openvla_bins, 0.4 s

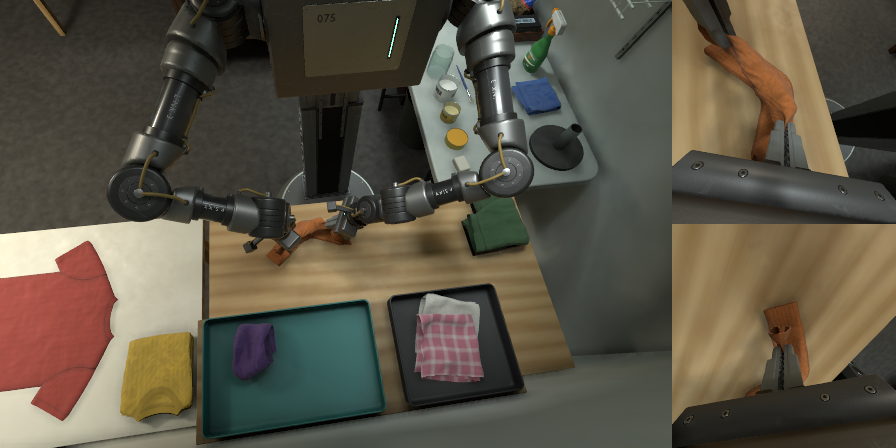R -148 55 1014, -2 34 94, -77 -61 21, 3. L -17 -1 1059, -57 18 80, 28 -88 39, 3. Base. Camera 1831, 5 -38 -92

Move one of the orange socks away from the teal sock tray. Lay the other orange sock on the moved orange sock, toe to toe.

127 128 128 128 128 128 0 127 128 128 128 128 128 4 128 128 128
